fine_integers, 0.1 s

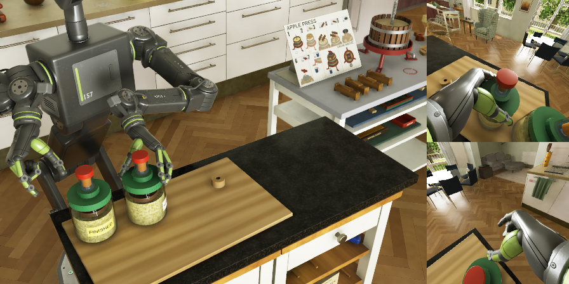R 459 -381 232, 62 17 -77, 26 -97 0, 46, tips 15 5 124, 15 88 125, 7 43 74, -10 40 66, -22 39 60. L 503 -154 139, 38 -64 -67, -87 -50 -1, 96, tips 16 12 123, 22 -105 125, 4 -104 126, -12 -100 122, -28 -99 105. Base. Camera 1318 -705 888, -59 59 -56, 71 70 -2
45917,-38076,23180,-28470,-3794,-10297,4558,1503,510,12432,1485,8808,12548,658,4327,7429,-990,3992,6574,-2172,3902,5960,50314,-15433,13892,22109,-12840,9871,9600,1553,1233,12300,2163,-10461,12462,367,-10414,12576,-1237,-9974,12156,-2805,-9903,10518,0,0,0

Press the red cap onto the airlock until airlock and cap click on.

45887,-38015,23261,-28474,-3801,-10311,4534,1497,514,12435,1481,8803,12550,659,4329,7440,-994,3998,6583,-2153,3894,5958,49543,-14380,14228,21431,-12491,10845,8606,1341,-978,12716,2028,-9233,12736,400,-9653,12642,-1239,-9656,12218,-2828,-10068,10444,3,8,3
